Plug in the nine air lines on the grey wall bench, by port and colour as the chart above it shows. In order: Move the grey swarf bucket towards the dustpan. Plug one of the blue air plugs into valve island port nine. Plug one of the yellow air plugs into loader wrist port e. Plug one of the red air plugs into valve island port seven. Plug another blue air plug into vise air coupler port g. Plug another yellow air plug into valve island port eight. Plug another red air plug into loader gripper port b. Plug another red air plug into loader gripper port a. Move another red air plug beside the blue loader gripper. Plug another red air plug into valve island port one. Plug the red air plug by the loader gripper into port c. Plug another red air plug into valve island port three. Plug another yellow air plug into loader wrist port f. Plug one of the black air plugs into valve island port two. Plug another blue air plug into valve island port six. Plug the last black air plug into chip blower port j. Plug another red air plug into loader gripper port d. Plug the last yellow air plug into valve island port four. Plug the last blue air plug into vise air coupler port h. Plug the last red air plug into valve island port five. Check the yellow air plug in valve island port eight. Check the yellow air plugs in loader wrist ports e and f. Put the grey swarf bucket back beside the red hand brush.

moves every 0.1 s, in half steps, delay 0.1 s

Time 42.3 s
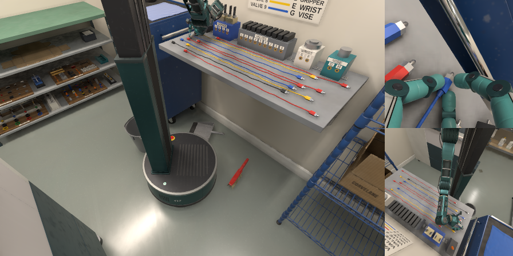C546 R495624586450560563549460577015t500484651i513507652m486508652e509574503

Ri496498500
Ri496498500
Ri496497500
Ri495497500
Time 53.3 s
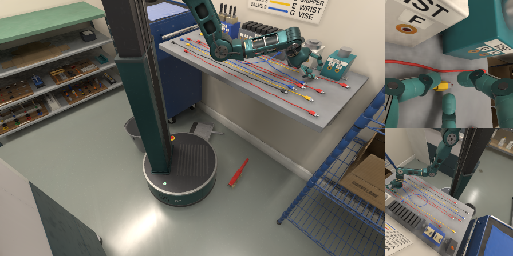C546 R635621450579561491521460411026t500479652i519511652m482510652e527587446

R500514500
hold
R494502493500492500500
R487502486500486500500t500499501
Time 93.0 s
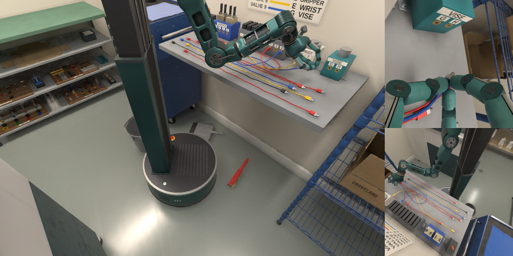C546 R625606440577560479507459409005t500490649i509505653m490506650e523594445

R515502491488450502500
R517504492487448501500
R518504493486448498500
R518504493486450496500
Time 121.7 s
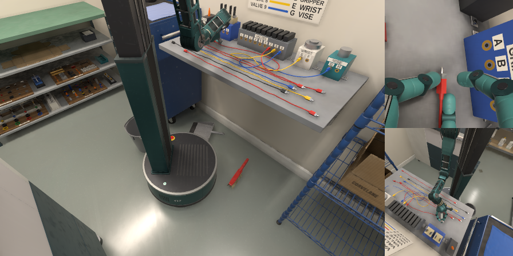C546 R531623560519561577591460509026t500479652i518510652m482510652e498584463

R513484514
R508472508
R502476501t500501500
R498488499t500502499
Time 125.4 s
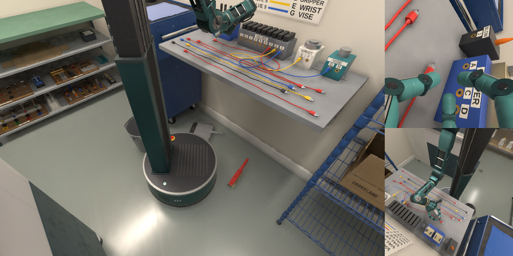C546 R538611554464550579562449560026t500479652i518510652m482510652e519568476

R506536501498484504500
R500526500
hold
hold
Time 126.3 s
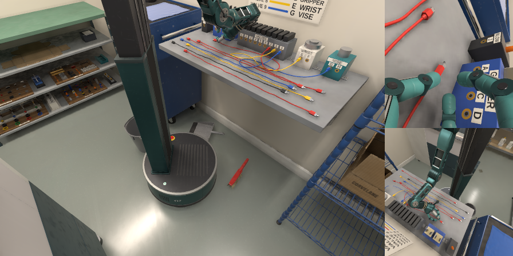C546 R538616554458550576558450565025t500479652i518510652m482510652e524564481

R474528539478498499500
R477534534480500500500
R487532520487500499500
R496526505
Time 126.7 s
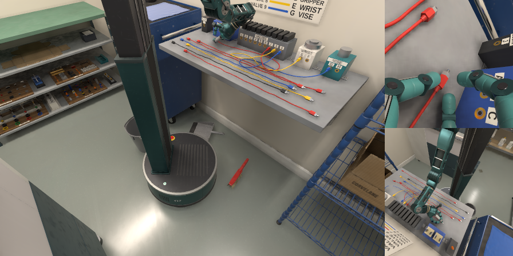C546 R534622561457559569557459571026t500479652i518510652m482510652e525560488

R503516499498500499500
R502514496t500497502
Rm497502501
Rt500495503m497502502
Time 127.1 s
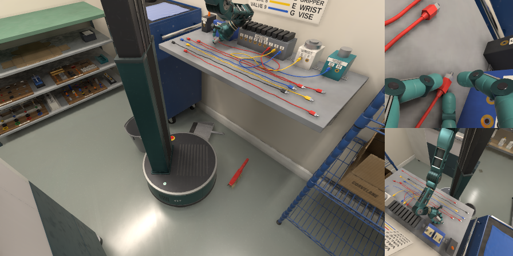C546 R533624562457560568557460572022t500482651i518510652m484509651e527557491

Rt500498502i498499500m499500502
Rt500502501i496498500m502499501
hold
Rt500498501i496498500m500500501
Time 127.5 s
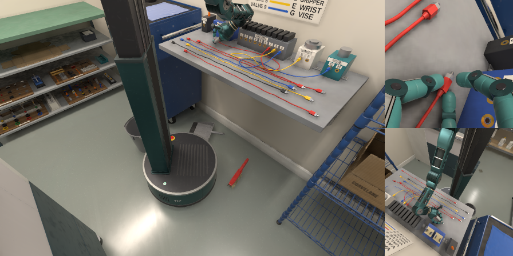C546 R533624562457560568557460572017t500484651i516509652m486508652e527557491

Ri496498500m498501501
Ri496498500
Ri496497500
R498510499i496497500
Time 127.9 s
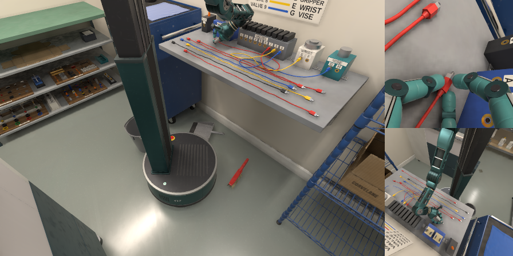C546 R533624562457560568557460572014t500485651i512507653m486508651e527557491

Ri496497500
Ri495497500
Ri495497500
Rt500502499i493496496m505497498
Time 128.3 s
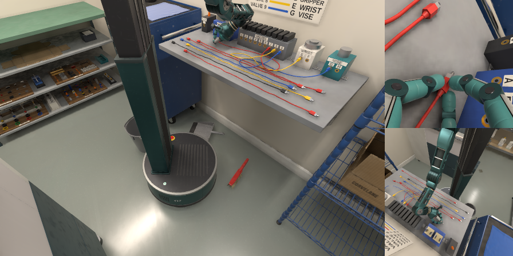C546 R533624562457560568557460572009t500485651i506504653m486508651e527558491

Rt500514494i481489485m519489489
Rt500524486i471483472m530483477
Rt500526484i468481468m532482473
Ri471483471m529483475
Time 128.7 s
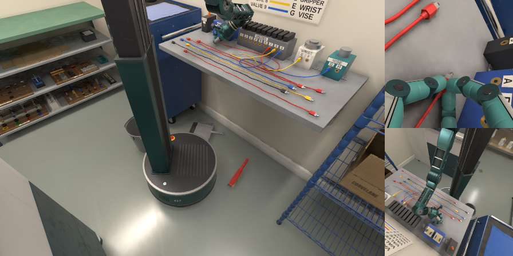C546 R533624562457560568557460572002t500488650i503502650m490506650e527557491

Rt500522486i472484473
Ri472484473
Rt500521486
Ri489494493
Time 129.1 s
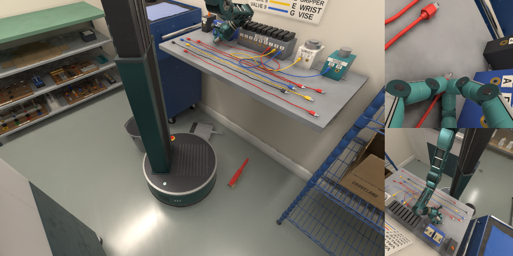C546 R533624562457560568557460572000t500489649i502501649m490506650e527557491

Ri510506505
Ri515509507
Ri515509507
Ri503502501
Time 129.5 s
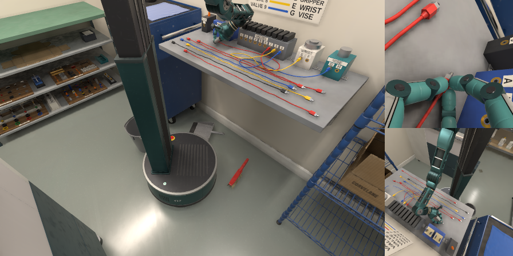C546 R533624562457560568557460572007t500490649i511507654m490506650e527557491

Ri494497498
hold
hold
hold
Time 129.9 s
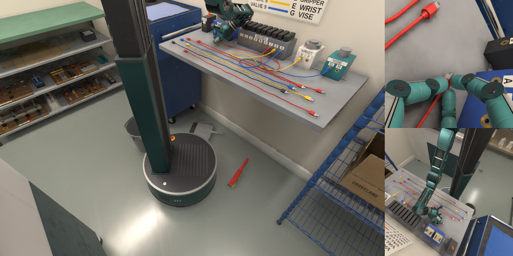C546 R533624562457560568557460572005t500490649i509505653m490506650e527557491

hold
R499490497
R497468497497504501500
R494448498500514500500
R486444492500528500500
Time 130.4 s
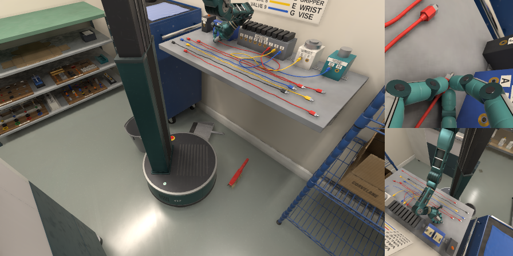C546 R533621562458561567558461572004t500490649i508505653m490506650e525560489

R478450486502542501500
R476458485502552501500
R475464487502556501500
R476468490502556501500
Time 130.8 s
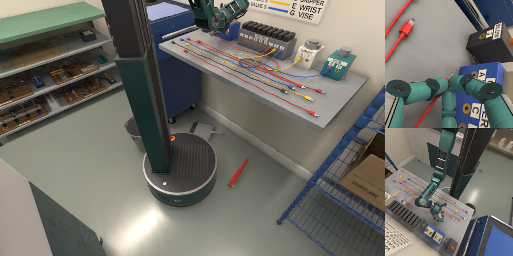C546 R530611560478562576574460554004t500490649i508505653m490506650e513570476

R477474492502554501500
R480480496502554501500
R480490500502554501500
R481498503502556501500
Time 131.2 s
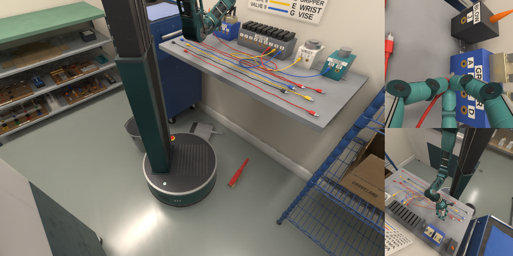C546 R527606559508561578589460521004t500490649i508505653m490506650e500576465

R482504505502556501500
R485506509502554501500
R490510513500552500500
R499514517499548502500
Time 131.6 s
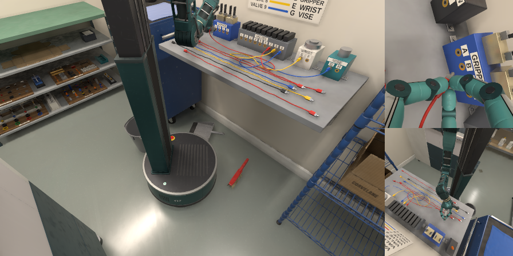C546 R524606560541561568590460481004t500490649i508505653m490506650e492578458

R508520523497540503500
R517522527496532505500
R522524529497524503500
R526524531498520504500
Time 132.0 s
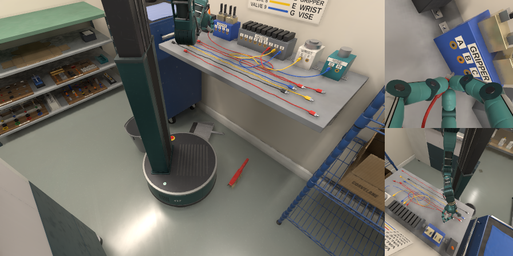C546 R526610564556563554583461460004t500490649i508505653m490506650e492577462

R527520529
R526514525499504502500
R518508514
hold
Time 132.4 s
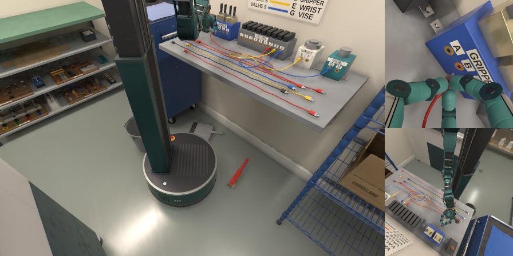C546 R531614569559565548580462453004t500490649i508505653m490506650e494576470

R500502500
hold
hold
hold
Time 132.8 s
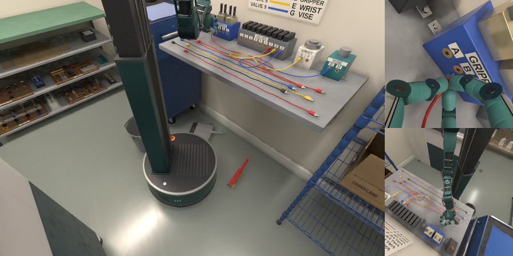C546 R532614570559565548580462453004t500490649i508505653m490506650e495575471

hold
R504500502500504500500
R507500503500508500500
R511500509500508500500
R514498513499506502500
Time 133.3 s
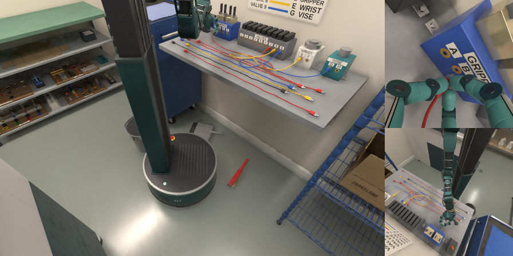C546 R534615571561565546578462450004t500490649i508505653m490506650e495575472

R516498513
R516498513500500500500
R521498516
R526496520
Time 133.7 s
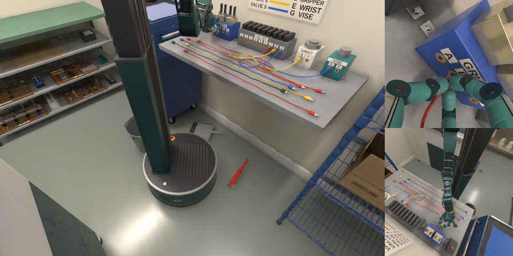C546 R535615572561566544578462450004t500490648i508505653m490506650e496574474

R524496519
hold
R512500507i499500499
R506500502i499499498
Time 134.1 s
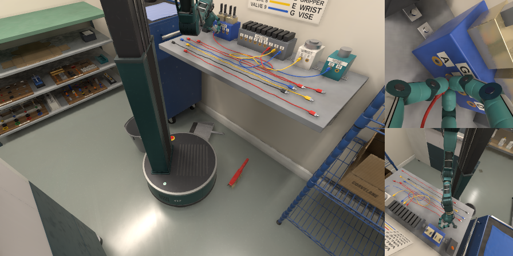C546 R536614573561566545578462450004t500490648i507504652m490506650e497574476

R501502498
R498502495
R496502494i500500501
hold
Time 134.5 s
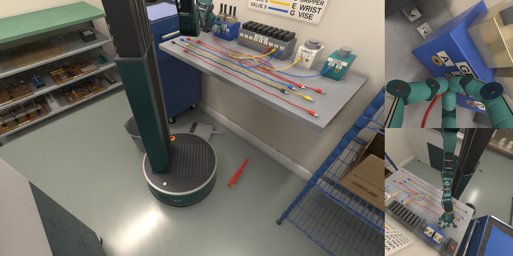C546 R536614573561565545578462449003t500490648i507504651m490506650e496574475

R495502496
hold
Rt500516490m523487482
Rt500505497m509495495
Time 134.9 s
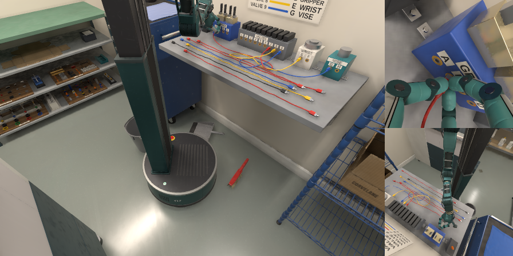C546 R536614573561565545577462449003t500490649i507504652m490506650e496574475

R494500493t500499500i501500500m499500500
Rt500499500i502501500m499501500
R492498492t500498500m498501500
R490486489t500498500i503502500m498501500
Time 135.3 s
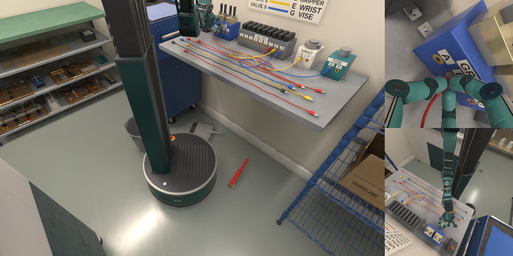C546 R536614572561565545577462449006t500488649i508505652m488507651e496574474

R483472484500496500500t500496500i504502500m496502500
R468462473501484498500t500495501i506503500
R457462464501472498500t500495502i508505500m496502501
R454476469501460498500t500496503m497502502
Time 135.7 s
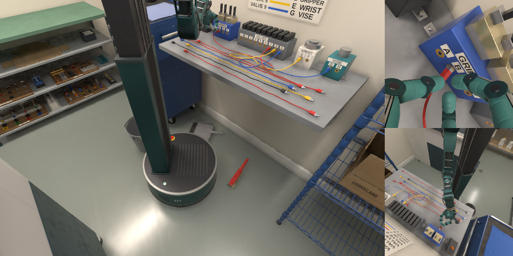C546 R530608568558565549581462455015t500484649i512507652m485509650e495576470

R461492483502452496500t500497503
R466502492503448497500t500497502m498501501
R468506497503446497500
R468506497503446497500
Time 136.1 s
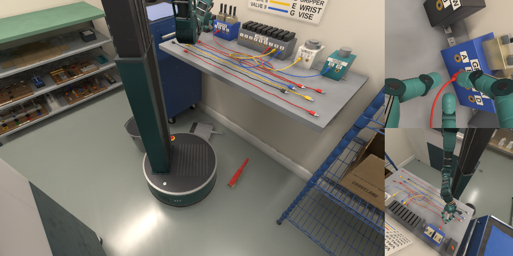C546 R522606565539563567590461483024t500480653i518510652m482510652e494577463

R467506496502446496500
R467504495503448499500
R467504496503448499500
R468504497503448499500
